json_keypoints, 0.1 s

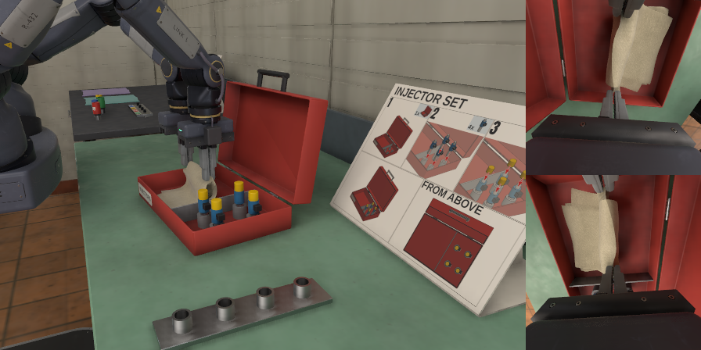R 478 -250 78, 0 0 -100, 99 12 0, 2. L 462 -123 79, -1 0 -100, -99 -14 1, 3. Base. Camera 235 -1109 382, 38 87 -33, 91 -40 -1
{"right": {"points": [478.6, -249.3, 198.3, 467.1, -251.0, 78.3, 489.2, -248.2, 78.2]}, "left": {"points": [462.3, -123.2, 198.8, 450.4, -124.6, 78.9, 472.7, -121.6, 78.7]}, "base": [0.0, 0.0, 0.000]}

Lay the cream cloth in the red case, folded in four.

{"right": {"points": [506.4, -249.1, 171.6, 495.2, -250.9, 51.6, 518.0, -248.0, 51.6]}, "left": {"points": [490.7, -122.3, 171.5, 478.7, -123.9, 51.5, 501.7, -120.7, 51.4]}, "base": [0.0, -0.1, 0.000]}
